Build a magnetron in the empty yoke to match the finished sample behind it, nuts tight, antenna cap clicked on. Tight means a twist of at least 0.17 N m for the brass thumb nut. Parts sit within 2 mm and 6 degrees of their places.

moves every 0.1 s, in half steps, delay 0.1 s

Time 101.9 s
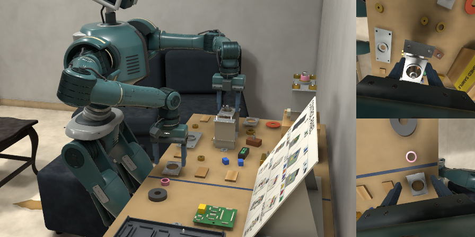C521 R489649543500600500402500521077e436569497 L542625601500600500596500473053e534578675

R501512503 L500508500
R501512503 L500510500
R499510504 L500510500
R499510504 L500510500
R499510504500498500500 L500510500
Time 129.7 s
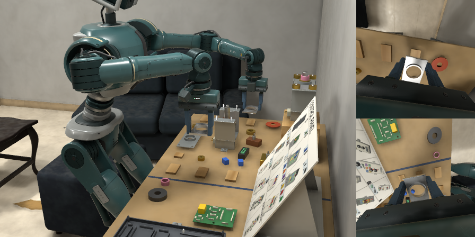C521 R512617529500600500404500527053e443562499 L571639648500600500594500467053e529584711

L452416424500496500500
L447426414
L443436407500496500500
Re500500500 L443442407500496500500e514466429
L445452409500496500500e509466423
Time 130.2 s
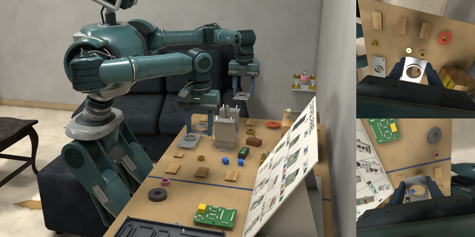C521 R512617529500600500404500527053e443562499 L558619627500600500595500470053e533575699

Re500500500 L446458412
L450472417500498500500
L454486425498496499500
R500502500 L464516442
L477536461
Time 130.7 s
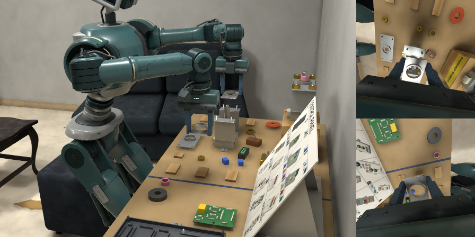C521 R512617529500600500404500527053e443561499 L544611605500600500596500473053e534568680

L489548482
L496550492
L498548499
L500540500
L500524500
